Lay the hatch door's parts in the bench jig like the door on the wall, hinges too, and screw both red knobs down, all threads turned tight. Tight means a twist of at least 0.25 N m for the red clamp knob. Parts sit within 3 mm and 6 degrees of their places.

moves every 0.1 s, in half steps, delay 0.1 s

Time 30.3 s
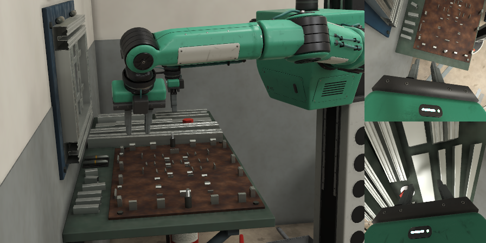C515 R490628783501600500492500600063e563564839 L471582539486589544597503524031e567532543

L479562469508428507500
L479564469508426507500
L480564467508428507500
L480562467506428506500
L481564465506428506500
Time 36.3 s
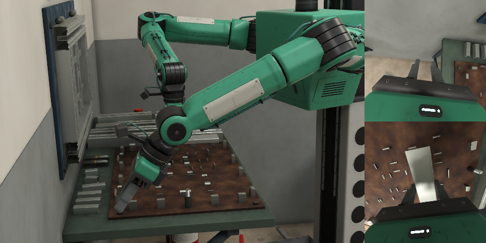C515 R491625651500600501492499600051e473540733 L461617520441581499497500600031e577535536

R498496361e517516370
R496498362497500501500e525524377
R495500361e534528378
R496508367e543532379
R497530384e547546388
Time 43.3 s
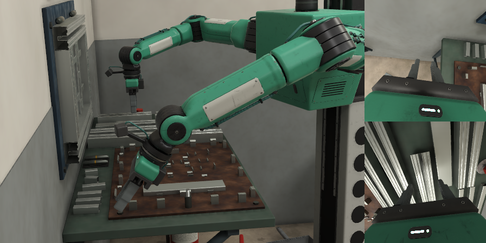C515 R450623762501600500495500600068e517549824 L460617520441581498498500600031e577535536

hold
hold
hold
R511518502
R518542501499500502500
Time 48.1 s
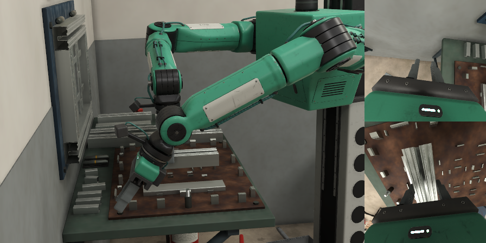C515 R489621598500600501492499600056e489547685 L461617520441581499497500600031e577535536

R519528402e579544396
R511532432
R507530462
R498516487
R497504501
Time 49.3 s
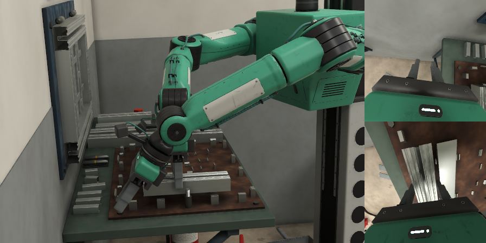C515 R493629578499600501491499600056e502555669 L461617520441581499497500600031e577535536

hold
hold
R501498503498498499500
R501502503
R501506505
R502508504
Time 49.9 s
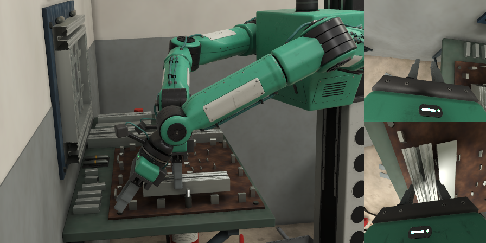C515 R493630578500600500491500600056e501555669 L461617520441581499497500600031e577535536

R502508504
R501506503
R501506503
R501506503
R502508504
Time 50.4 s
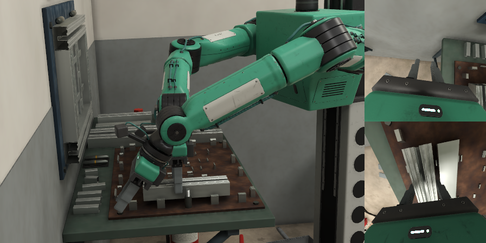C515 R493633578500600500491500600056e502557669 L461617520441581499497500600031e577535536

R502508504
R502508504501500498500
R502506504
R502506504
R502504504
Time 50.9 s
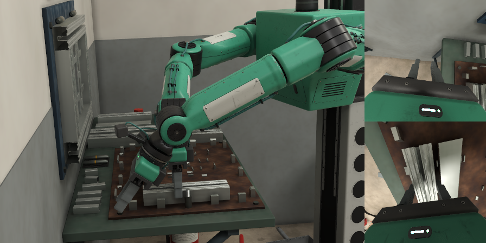C515 R493636578500600500491500600056e503560669 L461617520441581499497500600031e577535536

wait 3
R501496503500500500500
hold
hold
R502496504
R502496504500500500510
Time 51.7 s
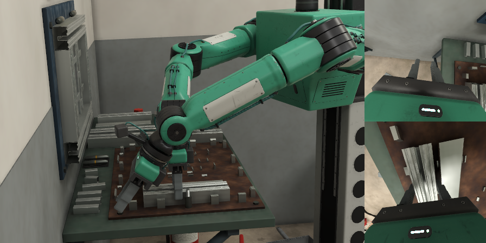C515 R493637578500600500491500600056e503560669 L461617520441581499497500600031e577535536

R502498504500500500506
hold
R501482503
R501454503
R494442525
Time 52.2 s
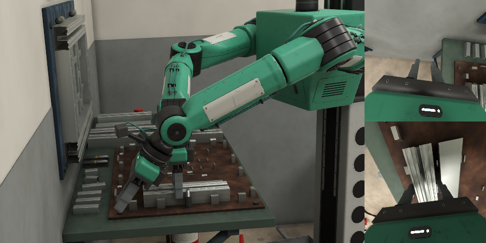C515 R493635578500600500491500600062e502560669 L461617520441581499497500600031e577535536

R486456562
R473474598e427466587
R466490622500500500480e422474607
R463496632e429480618
R463500634501500498466e439482620
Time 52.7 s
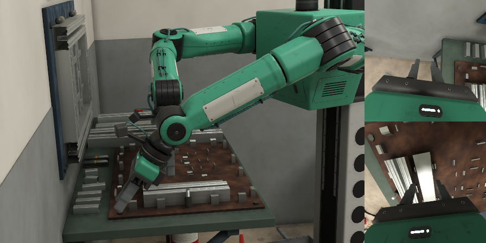C515 R487627598500600500491500600045e488551686 L460617520441581499498500600031e577535536

R463498634
R465498635501500498478
R462498636e467488625
R462500636e476488621
R462500636e484492623
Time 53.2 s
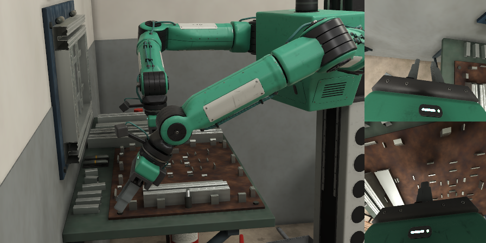C515 R476627636500600500491500600000e473545725 L461617520441581499498500600031e578535536

R463500634e492496621
R462500636e501496627
R463500634e509498617
R464500633e517498620
R464498633e524498615
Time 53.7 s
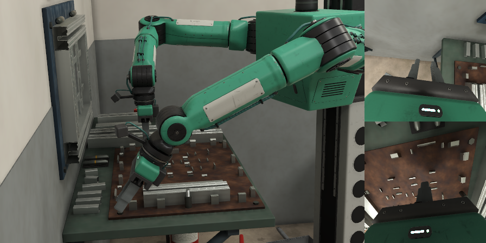C515 R467627666501600500491500600000e473544752 L461617520441581499498500600031e577535536

R464498633e531498615
R464498633
R463498632
R463500632
R464500633e552502592
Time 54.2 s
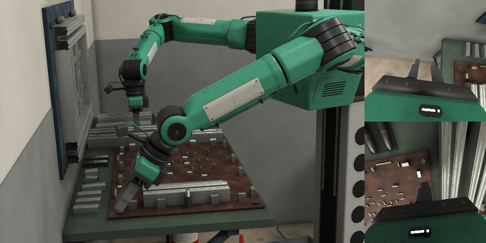C515 R457627700501600499491501600000e482544783 L461617520441581499498500600031e577535536

R465498631 L502498501
R464496630
R463498632
R464500630e553508560
R465500631e549506551
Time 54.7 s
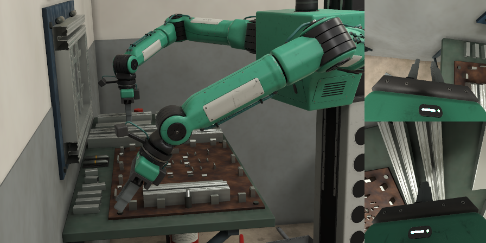C515 R447627734501600499491501600000e497546806 L460617520441581499498500600031e577535536

R464498630e546508544
R464498630e543508537
R467498625
R470498615
R477502589
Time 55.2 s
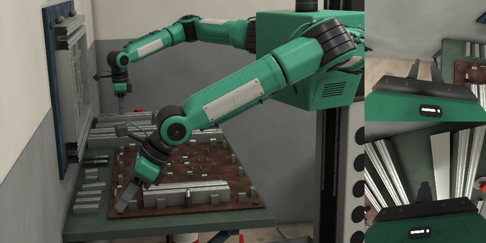C515 R437627767501600499491501600000e510548819 L460617520441581499498500600031e577536536

R483510562
R491510534
hold
hold
hold
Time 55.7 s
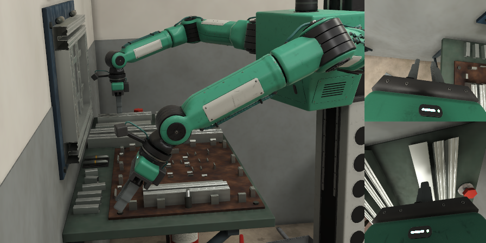C515 R434629779501600500491501600000e513550821 L460617520441581498497500600031e577536536

hold
hold
R503498495
hold
hold
hold
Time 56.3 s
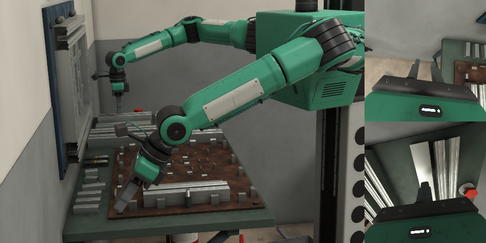C515 R434629778501600500491500600000e513550821 L460617520441581498498500600031e577536536

R509514501 L501498505499512497500
R513530501 L500498512499526495500
R516542500502502501500 L500500516496544491500
R514544499 L499502521496556488500
R512538500 L499502525495566485500
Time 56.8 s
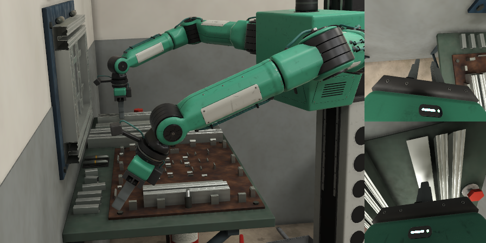C515 R436637778500600500491500600000e513551821 L460617523448585512526501597031e575543536

R506526501 L501500526493570484500
L501500526490570485500
R503502499 L502500524488570486500
R503502495 L501500522487570487500
R503502488e487494490 L501500522486570489500
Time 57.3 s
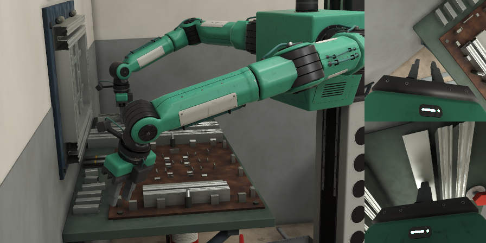C515 R437640778500600500491500600000e513552821 L460618530474592530578501563031e560550546

R503502483 L503500518484570492500
R504502486 L501500517483570494500
R505502491 L500500516481570496500
R502498497 L499500518482570499500
R498478499 L502500515481570500500
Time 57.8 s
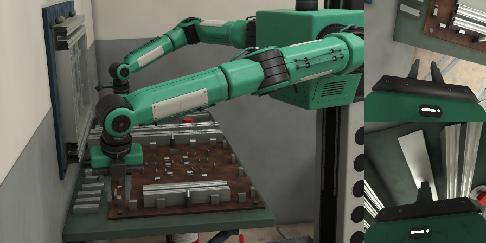C515 R437640775500600500491500600000e512551820 L459618534497597524600502505031e545553560

R494454499500500500540 L503500514483570501500
R489440498500500500540 L502498513484570504500
R488444500500500500540 L501498514482570506500
R493464500500500500539 L502498515483570509500
R498484499 L504498516487570511500
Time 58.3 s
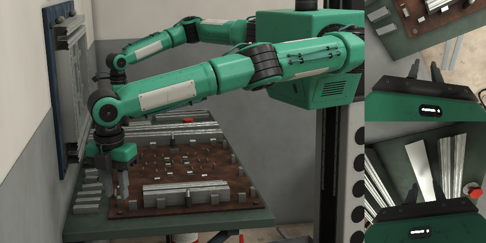C515 R434630775500600500491500600051e512550820 L458618537504599509586501450031e544550561

L507498516489570510500
L510498518493570508500e516480484
L514498520495572504500
L519496519498572503500
L524498522499572502500
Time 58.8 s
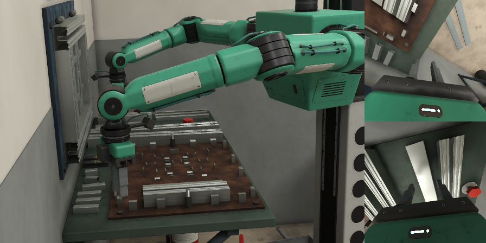C515 R434629775501600500491500600060e512550820 L460618543500600500532500405031e551542554

L530498520500572500500
L532498521501572498500
L534498521503570499500
L534500521500570500500
L532498521498572499500e514492488
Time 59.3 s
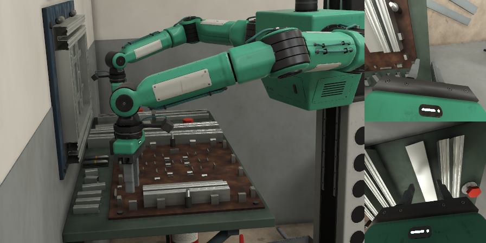C515 R434629775501600500491500600060e512550820 L467618548500600500475500403031e557541549

L518498520496572495500
L503498518495572492500
L488500516492572490500
L477500512488570493500
L472500511485570493500
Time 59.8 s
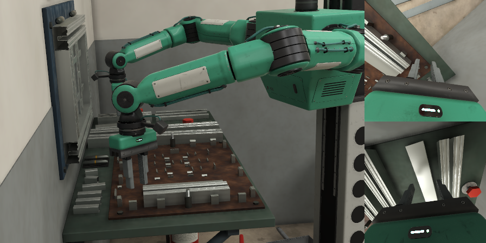C515 R434629775501600500491500600060e512550820 L468618553504600494422499438031e557540549

L469502512483570497500
L468506511483570501500
L469510512482570506500e484500516
L469512512483570509500e492496509
L470510515484568511500
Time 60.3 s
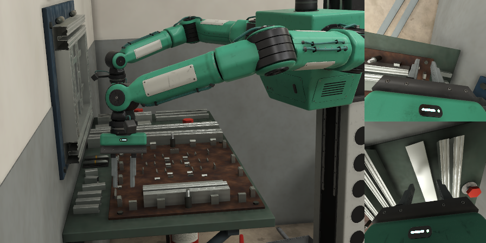C515 R434629775501600500491500600060e512550820 L459620556495597478400494497031e551540554

L470512515483568513500
L470514515483568513500
L469512516483570513500
L470512519486570512500
L471512520486568512500
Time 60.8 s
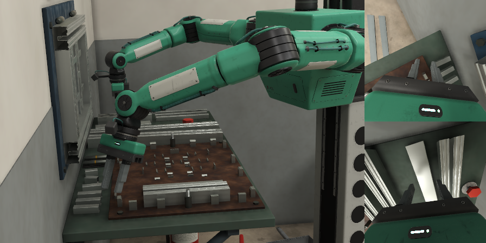C515 R434629775501600500491500600060e512549820 L450624560469592475419488557031e552540553

L471512520483568513500
L471512520483568513500
L471512520484568511500
L474510520486564512500
L479510520487558511500
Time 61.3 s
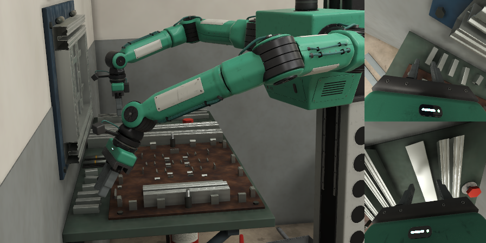C515 R434629775501600500491500600060e512549820 L442628565448585487468494595031e554545551

L485506514490544508500
L489502510494530506500
L496500502495516504500
L502498501
Le491498507
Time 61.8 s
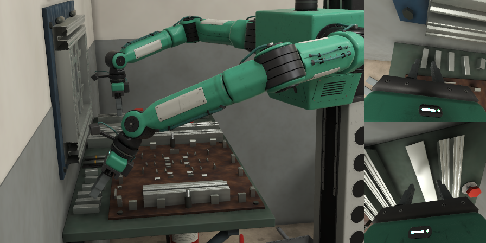C515 R434629775501600500491500600060e512549820 L438629568441581498497501600031e555549550

Re494496494
hold
L503498499
hold
hold
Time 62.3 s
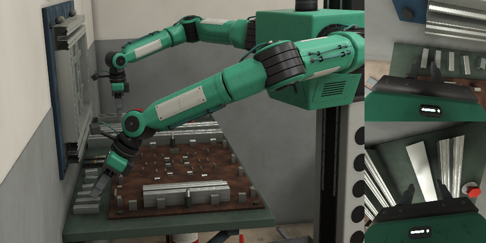C515 R434629775501600500491500600060e512549820 L438629568441581498497501600031e554548550

R507516500500494500500 L487518499
R513536498500490500500 L473536498
R514550499500488500500 L469546500503498499500
R514550499500488500500 L475536499
R510542499 L487520499
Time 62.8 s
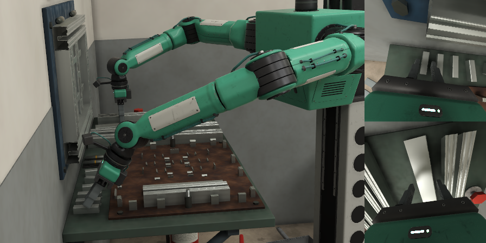C515 R436637775501600500485500599060e512550820 L433637568442581498497499600031e550554554

R507532497 L498504499499500502500
R504516498
hold
hold
L503498499500500500479
hold
